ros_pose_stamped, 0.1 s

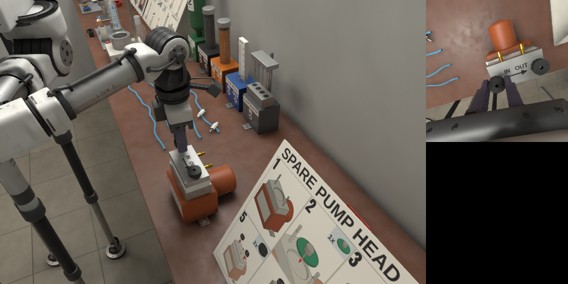R 543 -188 161, -1 1 -100, 22 -98 -1, 28. Base. Camera 601 -773 662, 2 75 -66, 100 -7 -5
pose: {position: {x: 0.5429, y: -0.1877, z: 0.1610}, orientation: {x: -0.994, y: -0.110, z: 0.004, w: 0.004}}
gripper: {position: 0.0281}
base: {forward: 0.0000, left: 0.0000, turn_left: 0.000}

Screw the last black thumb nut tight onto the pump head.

pose: {position: {x: 0.5429, y: -0.1874, z: 0.1600}, orientation: {x: -0.994, y: -0.110, z: 0.004, w: 0.004}}
gripper: {position: 0.0201}
base: {forward: -0.0002, left: -0.0001, turn_left: 0.000}
